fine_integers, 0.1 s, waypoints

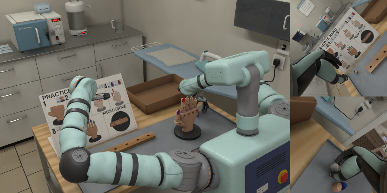R 598 -308 25, 0 0 -100, -19 -98 0, 28, tips 12 19 105, 18 59 105, 3 60 105. L 524 362 271, 0 -1 -100, -100 8 0, 28, tips 12 -19 105, 17 -60 105, 4 -60 105. Base. Camera -397 649 881, 75 -45 -49, -53 -85 -3
59850,-30846,2470,-31268,2979,63,2757,1233,1928,10464,1778,5926,10496,305,5965,10501,52433,36221,27056,21259,-23054,40,2832,1236,-1904,10483,1733,-5979,10531,375,-6012,10525,0,0,0

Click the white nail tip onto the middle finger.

59850,-30846,2470,-31266,2887,8,2484,1233,2228,10464,1778,5726,10496,305,5765,10501,52443,36215,27047,21262,-23058,37,2867,1161,-1820,10391,1730,-5984,10529,280,-6030,10523,65,-77,4
